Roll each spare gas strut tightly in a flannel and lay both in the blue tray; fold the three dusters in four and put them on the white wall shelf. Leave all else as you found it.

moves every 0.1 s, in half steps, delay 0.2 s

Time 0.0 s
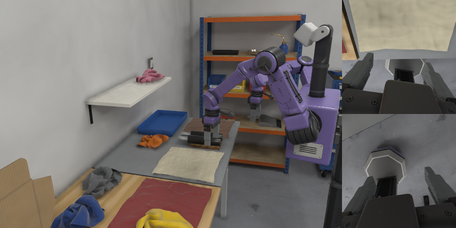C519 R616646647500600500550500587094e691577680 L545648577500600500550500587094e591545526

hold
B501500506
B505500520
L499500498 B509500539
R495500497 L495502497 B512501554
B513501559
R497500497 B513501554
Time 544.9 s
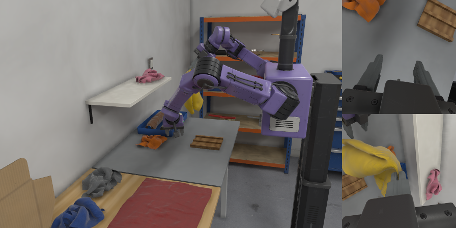C519 R521566608436574520429433522002e589549671 L503643589512578561599491492060e530549497

L572466463540530454500e494518487
L554454471549524462500e493520485
L537446476555516469500e494520487
L519442482560510476500e495518489
L505440482561502481500e495516491
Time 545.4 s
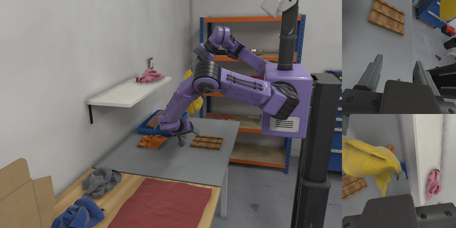C519 R521566608436574520429433522002e589549671 L522639581553553567585463462060e529553495

L494442481561498488500e495516491
L485446479558492493500e497516489
L479450479554490498500e497514490
L477458478549486502500e497512490
L475464478544486506500e498510492
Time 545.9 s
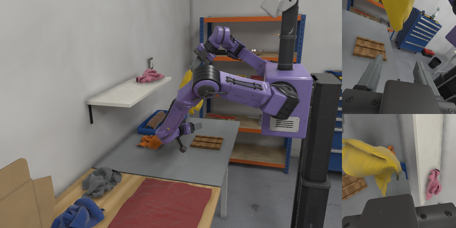C519 R521566608436574520429433522002e589549671 L524627578559514579579474445060e528556493

L477470480537486505500e498510492
L480474483531486505500e498508494
L483478486526488505500e499506496
L486484490520490504500e499506496
L491490492514494504500e499504498
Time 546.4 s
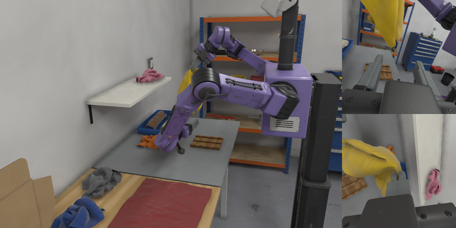C519 R521566608436574520429433522002e589549671 L519619573551490585585493448060e527557491

hold
hold
hold
L518494532500500500495
L536490562
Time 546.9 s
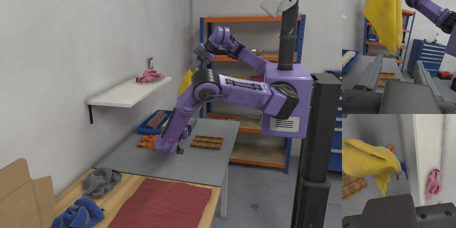C519 R521566608436574520429433522002e589549671 L517616572548483586587500451060e527558491

L550486589500500500495e501482550
L554484596e501482558
L555484598500500500495e502486560
L551484593e502488556
L536490564
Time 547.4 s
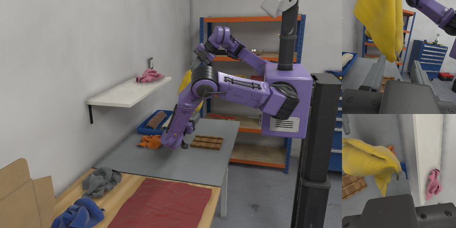C519 R521566608436574520429433522002e589549671 L524615584548482586587500451050e527556497

L521496533
hold
L500500500500498500494
hold
L499500498500500500494
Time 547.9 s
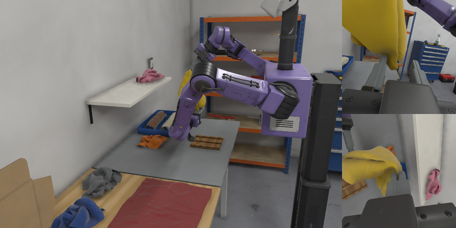C519 R521566609436574520429433522002e589549671 L531613597548482586587500451045e527555505

L500500500
L500500500500500500494
hold
L500500500500500500494
hold
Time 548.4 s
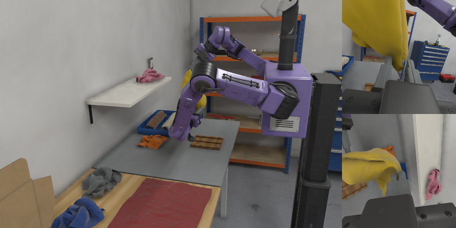C519 R521566608436574520429433522002e589549671 L531613596548482586587500451027e527555505

L500500500500500500497
hold
hold
hold
hold
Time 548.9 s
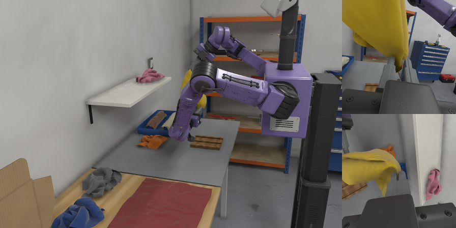C519 R521566608436574520429433522002e589549671 L531613596548482586588500452018e527555505

hold
hold
hold
hold
hold
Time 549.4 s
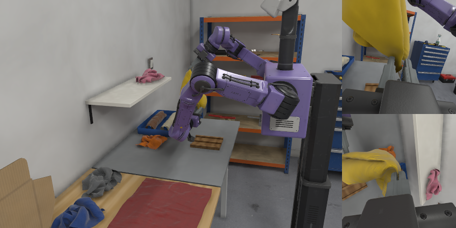C519 R521566608436574520429433522002e589549671 L531613596548482586588500452018e527555505

hold
hold
hold
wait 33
L502498499500500500494
hold
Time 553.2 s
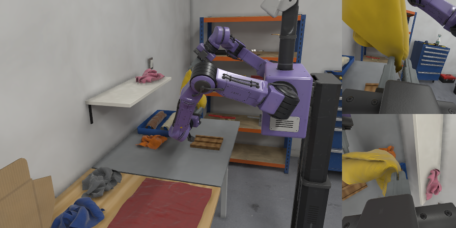C519 R521566608436574520429433522002e589549671 L531613596548482586588500452018e527555505

L500500500500500500496
L500500500
L500500500500500500497
hold
hold
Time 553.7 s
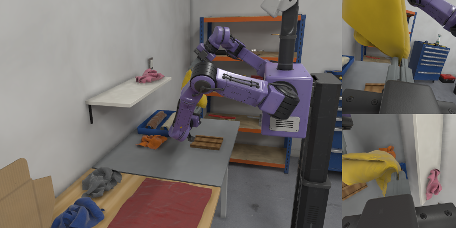C519 R521566608436574520429433522002e589549671 L531613596548482586588500452002e527555505

hold
hold
L500500500500500500504
hold
hold
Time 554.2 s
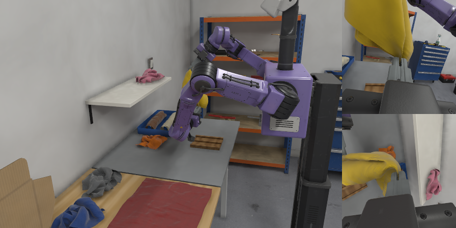C519 R521566608436574520429433522002e589549671 L531613596548482586588500452002e527555505

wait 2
R504506505499500498500 L492486488487494506500
R509512508499500496500 L482474474472490513500
R512516511498500494500 L474462464463486517500
R514516510498500494500e505514511 L473460460460486520500e569384485
R514518512498500494500 L473458458460484520500
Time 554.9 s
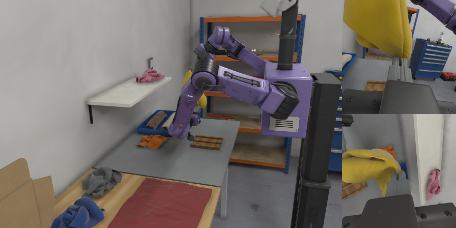C519 R521567609437575519428434522002e589549672 L530611595546489588589500454002e530549503

R512518513498500494500 L471460459460484520500
R510520514498500494500 L469458459460484520500
R510522514496500493500 L471458461460484520500
R510524514488500495500 L473454466460482520500e606420518
R509526516480498496500 L475452472461480522500e611428529
